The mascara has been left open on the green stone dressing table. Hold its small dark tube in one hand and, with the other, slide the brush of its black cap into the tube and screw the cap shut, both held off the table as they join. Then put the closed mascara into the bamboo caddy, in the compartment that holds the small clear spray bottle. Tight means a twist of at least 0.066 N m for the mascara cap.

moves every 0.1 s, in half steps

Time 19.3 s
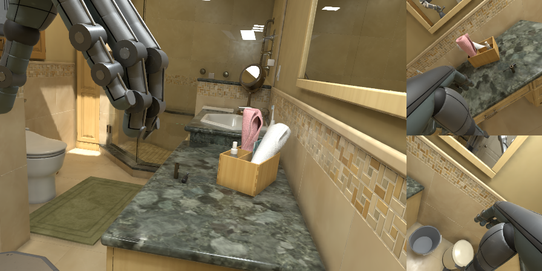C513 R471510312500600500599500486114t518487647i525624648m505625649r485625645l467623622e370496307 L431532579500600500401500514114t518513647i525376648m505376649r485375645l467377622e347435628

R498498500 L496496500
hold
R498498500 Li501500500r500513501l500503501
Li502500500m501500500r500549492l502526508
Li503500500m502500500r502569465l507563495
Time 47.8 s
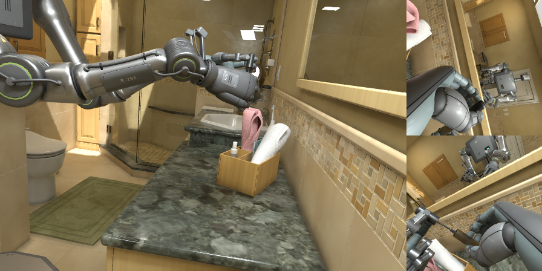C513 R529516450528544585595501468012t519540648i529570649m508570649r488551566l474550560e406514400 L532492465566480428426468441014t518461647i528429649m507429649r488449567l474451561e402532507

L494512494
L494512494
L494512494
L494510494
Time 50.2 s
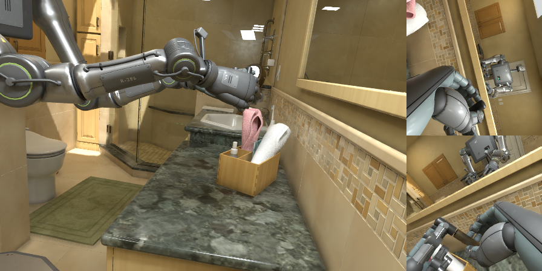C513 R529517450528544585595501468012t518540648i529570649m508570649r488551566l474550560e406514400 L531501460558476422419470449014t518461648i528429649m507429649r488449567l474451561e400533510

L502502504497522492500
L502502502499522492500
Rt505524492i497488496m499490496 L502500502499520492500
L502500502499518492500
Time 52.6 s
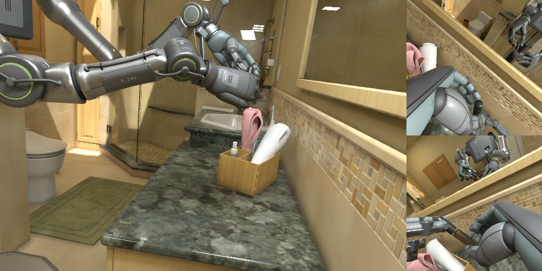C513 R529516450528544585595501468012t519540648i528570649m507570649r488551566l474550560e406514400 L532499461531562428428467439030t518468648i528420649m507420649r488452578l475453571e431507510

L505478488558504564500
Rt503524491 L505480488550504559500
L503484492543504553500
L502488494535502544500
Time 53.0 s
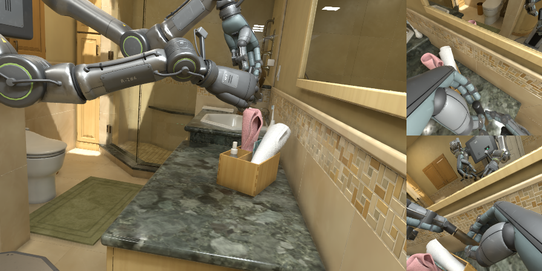C513 R530516450528544585595501468012t519540648i528570649m507570649r488551566l474550560e406514400 L533497461505586450439463430030t518468648i528420649m507420649r488452578l475453571e444483500

L500490496528502534500
L500492498518502523500
L498494498511500513500
hold
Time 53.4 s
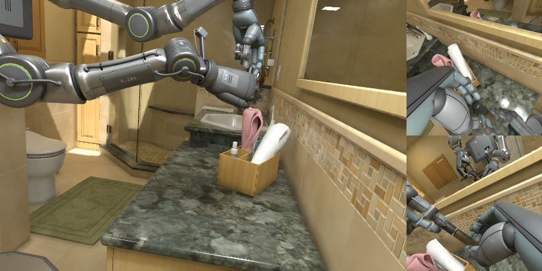C513 R529516450528544585595501468012t519540648i528570649m507570649r488551566l474550560e406514400 L532497461490591460444462426030t518468648i528420649m507420649r488452578l475453571e449469495

L496496500502500502500
hold
hold
L500496500502502502500i500501500
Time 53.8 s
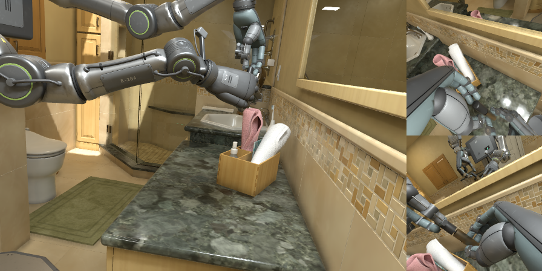C513 R529516450528544585595501468012t519540648i528570649m507570649r488551566l474550560e406514400 L532496461488592461445462426030t518468648i528420649m507420649r488452578l475453571e449467494

L502496500504506504500t500497500i500505500m500504500
L502494500504506504500t500496500i500506500
Rt502524491 L500496500502506502500t500496500i500506500m500504500
Lt500496500i500506500m500504500
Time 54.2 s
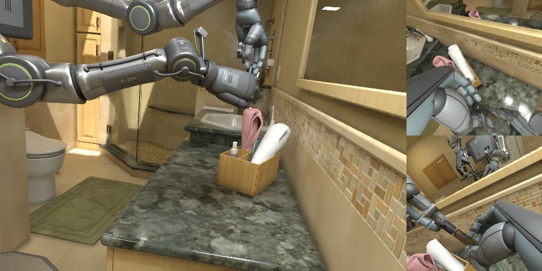C513 R529516450528544585595501468012t519540648i528570649m507570649r488551566l474550560e406514400 L533496461485592463444462427022t518465648i528426650m507424649r488452578l475453571e450464493

L496498500500506498500i500506500m500504500
L496498502498514494500t499497500i500506499m500504500
L496498500495528488500t499496500i500507499m500505500
L496498500491552479500t500501500i500501499
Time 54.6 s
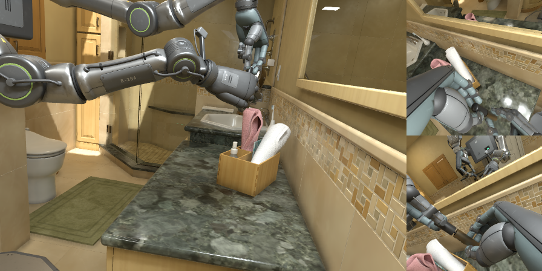C513 R529516450528544585595501468012t518540648i528570649m507570649r488551566l474550560e406514400 L533496461485592464438463431013t518462648i529432649m507429649r488452578l475453571e449466494

L496498500488572471500m500502500
L496498502484588465500t500493498i499503499m500501499r500500499
L494498502482594463500t500485496i499506498m500503498r500500497l500500497
L496498502483596461500t501482495i498509498m500505498r500500496l501500497
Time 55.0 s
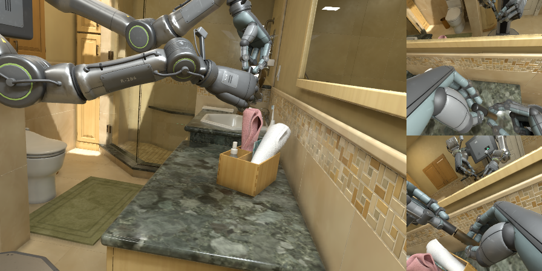C513 R529516450528544585595501468012t518540648i528570649m507570649r488551566l474550560e406514400 L533496461485592464409472468012t518461648i528432649m507430649r488452577l474453570e447479503

L496498500483598461500i498509497m500506497l501499497
L496498500483598461500m500507497r500500497l501499497
L496498500481598461500r500500497l501499497
L496498502480594463500r500500497l500500497
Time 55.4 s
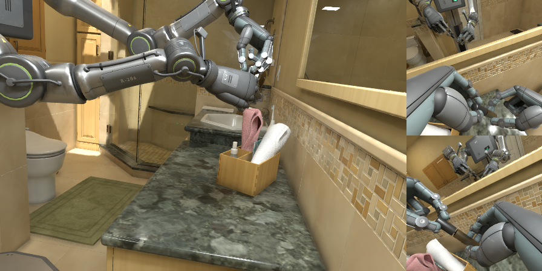C513 R529516450528544585595501468012t518540648i528570649m507570649r488551566l474550560e406514400 L533496461484592465403493523010t518460648i528433649m507431649r489452573l475452566e446484514

L498498502482590465500t501485495r500499497l500500497
L498498500482586465500r500499497
L498496500484582467500r499499497l500499497
L496496500484574471500
